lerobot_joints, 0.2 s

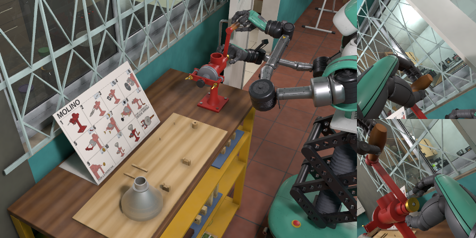R joints 35 19 -31 91 124 -21 -21, 586 38 189, 7 100 -1, 89 -6 46, 52, tips 15 13 124, 24 79 125, 7 80 126, -10 40 66, -22 39 59. L joints 79 22 -66 118 -16 -94 61, 561 8 338, 85 14 -52, -52 3 -85, 22, tips 15 -27 124, 24 -63 125, 7 -64 125, -10 -43 56, -22 -42 51. Torso joints 238. Base. Camera 18 1468 1024, 39 -68 -62, -87 -50 0
{"right_j1.pos": 35.1, "right_j2.pos": 18.8, "right_j3.pos": -30.6, "right_j4.pos": 90.6, "right_j5.pos": 124.3, "right_j6.pos": -21.4, "right_j7.pos": -20.9, "right_grip.pos": 54, "right_thumb_x.pos": 14.7, "right_thumb_y.pos": 12.7, "right_thumb_z.pos": 124.1, "right_index_x.pos": 23.7, "right_index_y.pos": 79.0, "right_index_z.pos": 125.5, "right_middle_x.pos": 6.7, "right_middle_y.pos": 79.7, "right_middle_z.pos": 125.7, "right_ring_x.pos": -9.8, "right_ring_y.pos": 40.0, "right_ring_z.pos": 65.7, "right_little_x.pos": -21.7, "right_little_y.pos": 38.9, "right_little_z.pos": 59.3, "left_j1.pos": 78.9, "left_j2.pos": 21.6, "left_j3.pos": -65.7, "left_j4.pos": 118.3, "left_j5.pos": -15.9, "left_j6.pos": -93.9, "left_j7.pos": 60.9, "left_grip.pos": 23, "left_thumb_x.pos": 15.1, "left_thumb_y.pos": -26.7, "left_thumb_z.pos": 124.1, "left_index_x.pos": 24.3, "left_index_y.pos": -63.3, "left_index_z.pos": 124.9, "left_middle_x.pos": 6.7, "left_middle_y.pos": -63.6, "left_middle_z.pos": 124.8, "left_ring_x.pos": -10.3, "left_ring_y.pos": -42.8, "left_ring_z.pos": 55.6, "left_little_x.pos": -21.8, "left_little_y.pos": -41.7, "left_little_z.pos": 50.6, "t1.pos": 238.3, "forward.pos": 0.0, "left.pos": 0.0, "turn_left.pos": 0.0}

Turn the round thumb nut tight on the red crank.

{"right_j1.pos": 35.2, "right_j2.pos": 15.4, "right_j3.pos": -27.4, "right_j4.pos": 86.7, "right_j5.pos": 125.9, "right_j6.pos": -29.5, "right_j7.pos": -26.5, "right_grip.pos": 53, "right_thumb_x.pos": 14.7, "right_thumb_y.pos": 13.7, "right_thumb_z.pos": 124.2, "right_index_x.pos": 23.6, "right_index_y.pos": 79.0, "right_index_z.pos": 125.5, "right_middle_x.pos": 6.8, "right_middle_y.pos": 79.7, "right_middle_z.pos": 125.7, "right_ring_x.pos": -9.8, "right_ring_y.pos": 39.9, "right_ring_z.pos": 65.7, "right_little_x.pos": -21.4, "right_little_y.pos": 39.0, "right_little_z.pos": 58.9, "left_j1.pos": 79.0, "left_j2.pos": 21.6, "left_j3.pos": -65.7, "left_j4.pos": 118.5, "left_j5.pos": -15.9, "left_j6.pos": -94.0, "left_j7.pos": 60.8, "left_grip.pos": 7, "left_thumb_x.pos": 18.1, "left_thumb_y.pos": -57.7, "left_thumb_z.pos": 113.1, "left_index_x.pos": 21.7, "left_index_y.pos": -49.2, "left_index_z.pos": 120.1, "left_middle_x.pos": 6.0, "left_middle_y.pos": -51.7, "left_middle_z.pos": 119.8, "left_ring_x.pos": -10.7, "left_ring_y.pos": -42.2, "left_ring_z.pos": 56.0, "left_little_x.pos": -21.2, "left_little_y.pos": -41.1, "left_little_z.pos": 51.5, "t1.pos": 238.4, "forward.pos": 0.0, "left.pos": 0.1, "turn_left.pos": 0.0}
